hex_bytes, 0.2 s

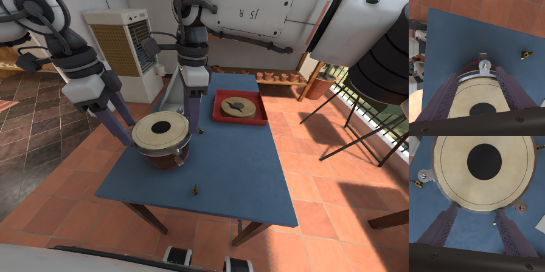R -44 270 326, -10 99 -3, -26 1 97, 71. L -215 271 281, 10 99 3, -25 0 97, 70. Base. Head 8 46. Camera 406, 0 72 69, 100 0 0

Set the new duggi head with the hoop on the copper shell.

7EF7FD8348008008007477FC7FD82A800800800747800800800800800
